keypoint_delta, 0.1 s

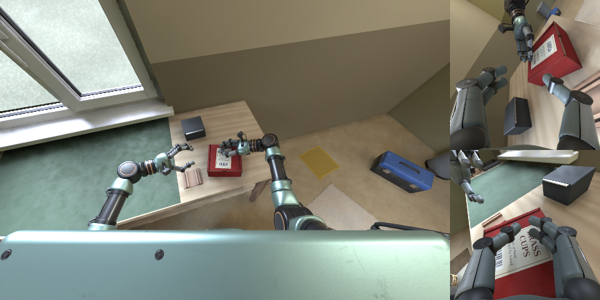R -10 631 403, -90 41 14, 25 22 94, 12, tips 0 -15 146, 12 14 147, -12 13 147. L -151 581 333, 86 24 45, 1 87 -49, 59, tips 0 39 146, 12 -37 147, -12 -38 146. Base. Head 0 57. Camera 737, 1 85 53, 100 -1 0

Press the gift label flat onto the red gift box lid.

R528503500499500496502502505t500500500i500500500m500501500 L493499500499504500499497504t500500500i500500500m500500501 B500500500
